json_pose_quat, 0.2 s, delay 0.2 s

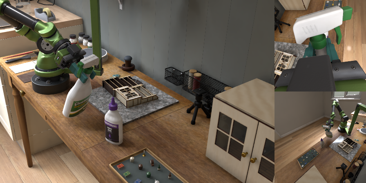R 287 269 208, 39 74 -55, 88 -47 1, 31. Camera 1289 593 712, -87 -13 -48, -15 99 1
{"arm": {"position": [0.287, 0.269, 0.208], "rotation": [0.242, -0.754, -0.457, -0.406], "gripper": 0.031}}

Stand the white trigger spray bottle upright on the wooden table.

{"arm": {"position": [0.264, 0.356, 0.224], "rotation": [0.264, -0.730, -0.467, -0.423], "gripper": 0.000}}
